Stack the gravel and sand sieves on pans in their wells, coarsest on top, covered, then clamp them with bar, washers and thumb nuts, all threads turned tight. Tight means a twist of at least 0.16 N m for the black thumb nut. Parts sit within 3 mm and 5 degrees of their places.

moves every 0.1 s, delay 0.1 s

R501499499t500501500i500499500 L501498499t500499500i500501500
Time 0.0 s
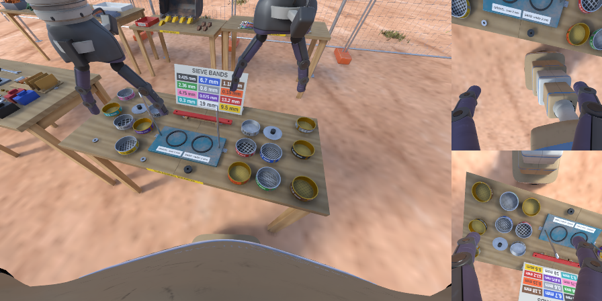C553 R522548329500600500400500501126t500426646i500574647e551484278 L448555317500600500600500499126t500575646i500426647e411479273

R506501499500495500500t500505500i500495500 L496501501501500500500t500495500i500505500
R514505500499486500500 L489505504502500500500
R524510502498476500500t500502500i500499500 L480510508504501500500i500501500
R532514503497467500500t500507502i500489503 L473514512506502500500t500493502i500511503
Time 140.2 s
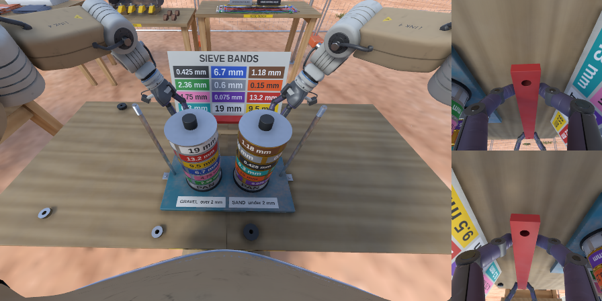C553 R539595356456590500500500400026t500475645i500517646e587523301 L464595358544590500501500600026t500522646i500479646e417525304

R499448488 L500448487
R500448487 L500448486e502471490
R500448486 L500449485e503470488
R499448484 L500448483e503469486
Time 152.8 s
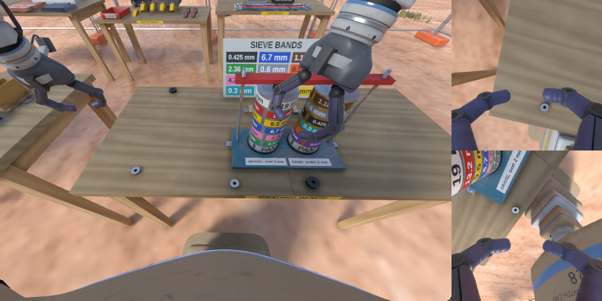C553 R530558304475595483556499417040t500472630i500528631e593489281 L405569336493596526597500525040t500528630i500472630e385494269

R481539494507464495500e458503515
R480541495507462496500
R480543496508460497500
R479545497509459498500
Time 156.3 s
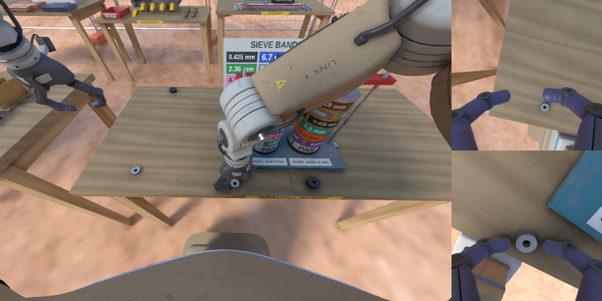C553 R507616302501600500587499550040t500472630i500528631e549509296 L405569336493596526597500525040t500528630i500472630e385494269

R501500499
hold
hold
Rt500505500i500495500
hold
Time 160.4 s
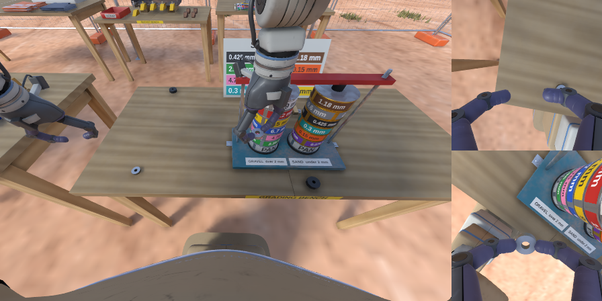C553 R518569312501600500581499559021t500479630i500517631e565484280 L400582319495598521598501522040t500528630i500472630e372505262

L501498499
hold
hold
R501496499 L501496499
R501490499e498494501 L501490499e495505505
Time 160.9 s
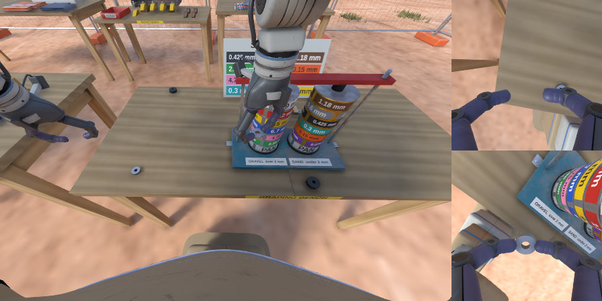C553 R518569312501600500581499559021t500479630i500517631e565484280 L400581319495598521598501522040t500528630i500472630e372505262

R501482499e498486502 L501481499501500500500e494502507
R501476499e498482503 L501475498e497490505
R501472498e498481502 L501471498e501481502
R501473498e498482502 L501472499e502479502
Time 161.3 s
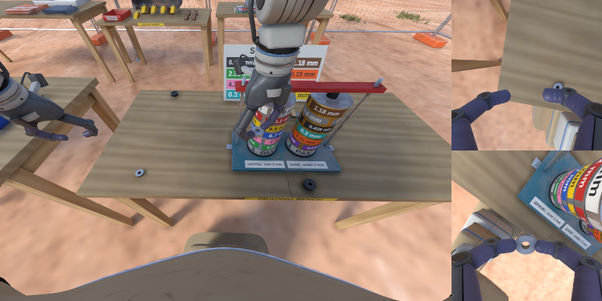C553 R518568313501600500581499559021t500479630i500517631e565485281 L400580320495598522598500522040t500528630i500472630e371510264

R501478499e498484503 L501477499e501481502
R501479500e498484503 L501479499e501481502
R501479499e498484503 L501479499e501482502
R501478499e498484504 L501478499e501481502
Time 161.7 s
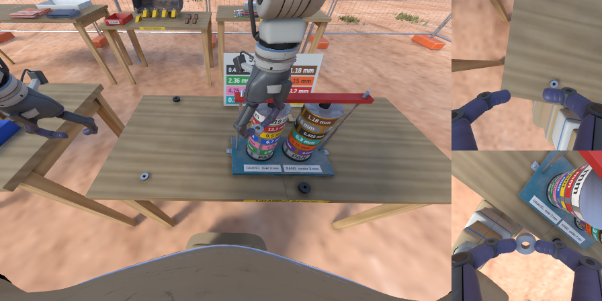C553 R518567314501600500581499559021t500479630i500517631e565486282 L400580321495598522597500522040t500528630i500472630e371510265

R501482499e499486506 L501482499e500483503
R501488499e499490507 L501488499e500487503
hold
hold
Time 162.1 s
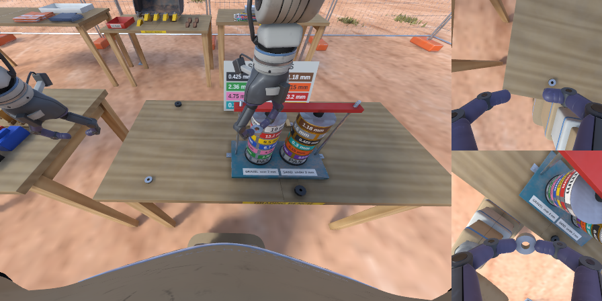C553 R518569315501600500581499559021t500479630i500517631e565487284 L400582322495598521597500522040t500528630i500472630e371510266

hold
hold
hold
B502499498
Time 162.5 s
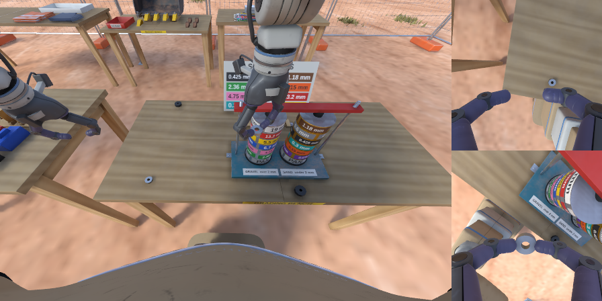C553 R518569315501600500581499559021t500479630i500517631e565486284 L400582322495598522597500522040t500528630i500472630e371510265

B508493491
B516485481
B525478471
B532471463
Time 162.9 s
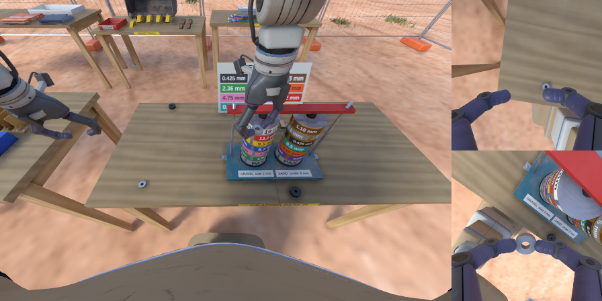C553 R519569315501600500581499559021t500479630i500517631e565486284 L401582322495597522598500522040t500528630i500472630e371509264

B538466457
B539464455
L499498497500500500500 B540463454
B537466457
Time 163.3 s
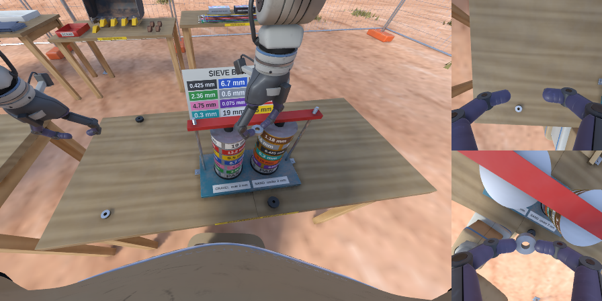C553 R519569315501600500581499559021t500479630i500517631e563486282 L400582322495598521598500522040t500528630i500472630e369509261

L501497498 B532471463
B526477471
B518484480
B508493491
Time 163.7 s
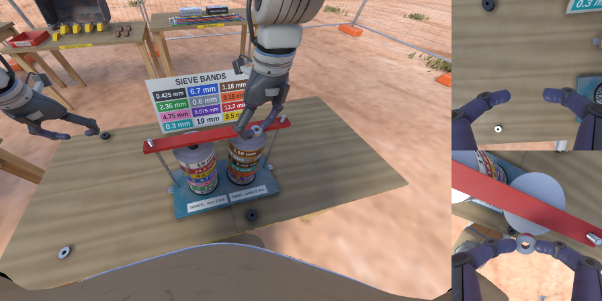C553 R518569314501600500581499559021t500479630i500517631e563486282 L399581321495598521598501522040t500528630i500472630e369509263

hold
hold
hold
hold
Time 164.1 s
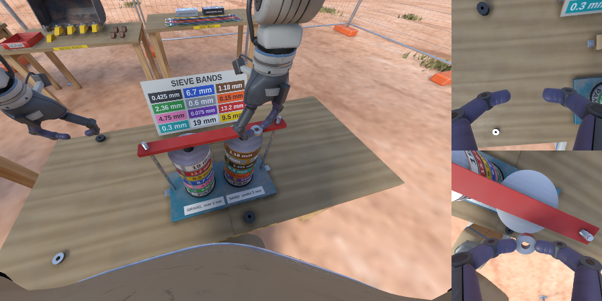C553 R518569314501600500581499559021t500479630i500517631e565486284 L400581321495598521598500522040t500528630i500472630e371510266

hold
R502499499 L502498499
hold
hold
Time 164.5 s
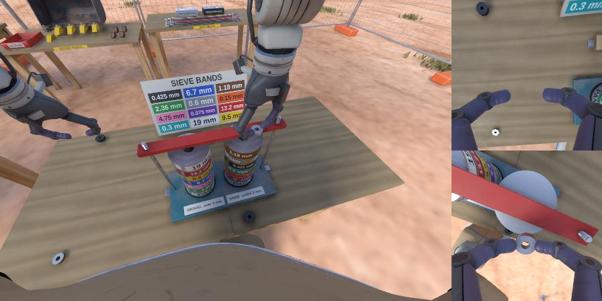C553 R518569315501600500581499559021t500479630i500517631e565486284 L400582322495598521598500522040t500528630i500472630e371509266

hold
hold
R507496504500498500500 L501507496e498503500
R513492510500496500500 L500517493500501500500e496506498
R521491516500494500500 L498527489500502500500e493513497
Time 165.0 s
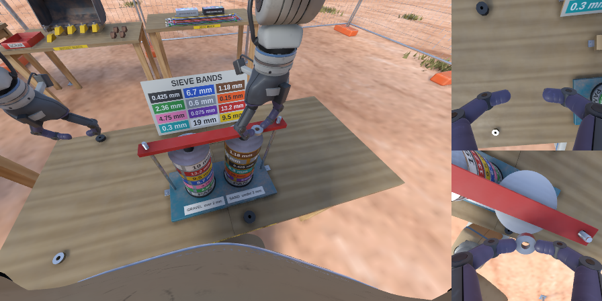C553 R519569315501600500580499560021t500479630i500517631e565486284 L400583321495598521598500522040t500528630i500472630e371510265

R527491519501493500500 L497534486500503500500
R530493521501492500500 L495541481499503500500
R528497520500493500500 L492544476499503500500
R522503515500495500500 L490544472500504499500
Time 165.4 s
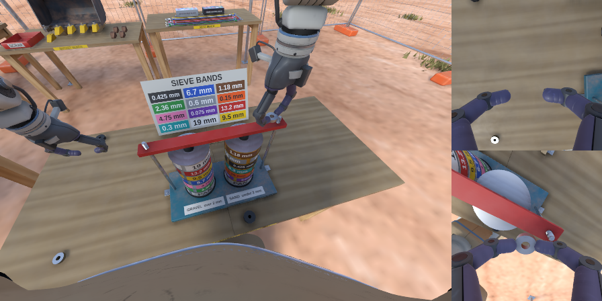C553 R529566324501600500574499567021t500479630i500517631e569485282 L398598316495598521598501519040t500528630i500472630e367517263

R514506509501497500500 L488542468500504499500e483540475
R507504503 L486537464499503500500e484541470
L484533460499502500500e488538463
L483527458498502500500
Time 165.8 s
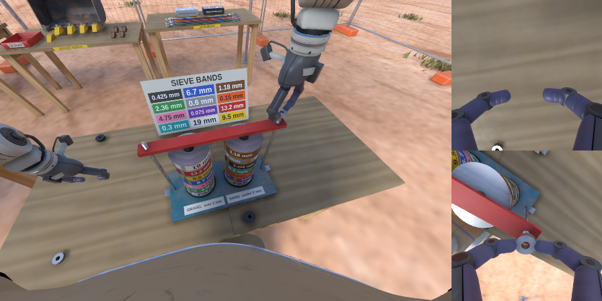C553 R535568329501600500570499571021t500479630i500517631e572486284 L393616303497598520599500513040t500528630i500472630e360533252

L483522456497502500500e495524455
Re499502504 L483516452495502500500e499514453
L483510450494501500500e502504455
L485504447493501500500e504495456
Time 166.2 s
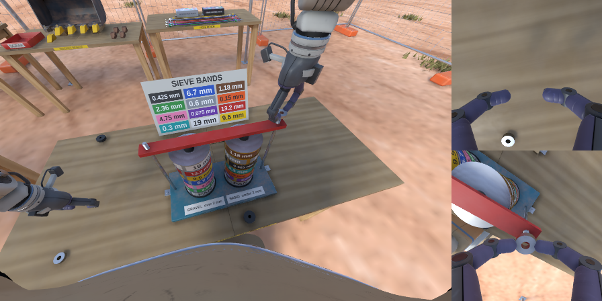C553 R536568329501600501570499571021t500479630i500517631e572486284 L385628285498599515599500510040t500528630i500472630e358545232

Re498503502 L488500448492500500500e506487462
Re499502502 L492500453492500499500e506483471
L496502460493500499500e505481481
L498503470495500500500e504486490
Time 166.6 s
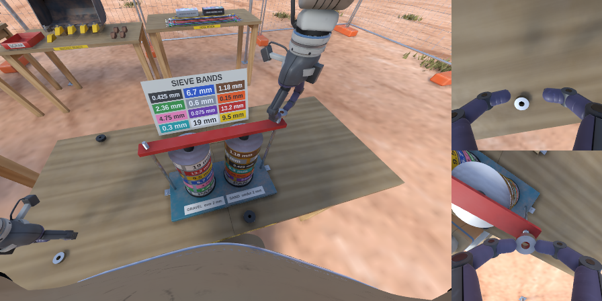C553 R536568329501600501570499571021t500479630i500517631e572486285 L380629263499600505600500510040t500528630i500472630e361540215

L500503480497500500500e502491495
L501502489498500500500e500498500
Le499500502
hold
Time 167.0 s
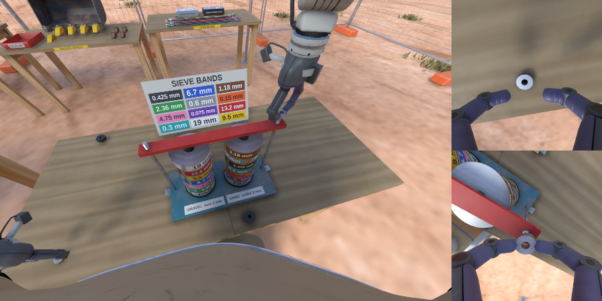C553 R535568329501600501570499571021t500479630i500517631e572487285 L379632254500600500600500509040t500528630i500472630e362536211

hold
hold
hold
R500499499 L499503500
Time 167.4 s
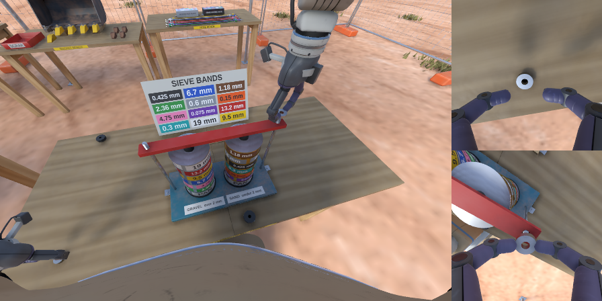C553 R535568329501600501570499571021t500479630i500517631e572486285 L379632254500600499600501510040t500528630i500472630e362536211

R500500499 L498509500
R500501500 L498509499
R500501499 L500505499
R501500499 L501501499
